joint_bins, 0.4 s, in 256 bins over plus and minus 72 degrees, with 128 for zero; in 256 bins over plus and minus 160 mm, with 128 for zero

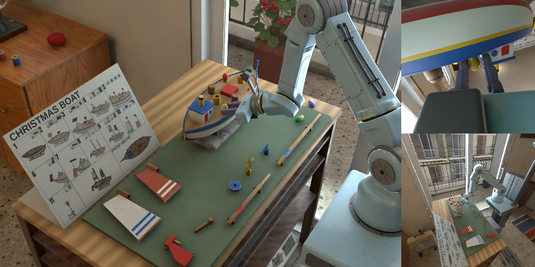R joints 22 46 0 128 -17 -77 -153, 597 -100 136, 91 24 -35, -25 97 2, 22. Torso joints 575. Base. Camera -31 942 1054, 44 -62 -65, -82 -57 0

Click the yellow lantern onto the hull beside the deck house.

128 128 128 128 127 128 128 115 128 128 128 128
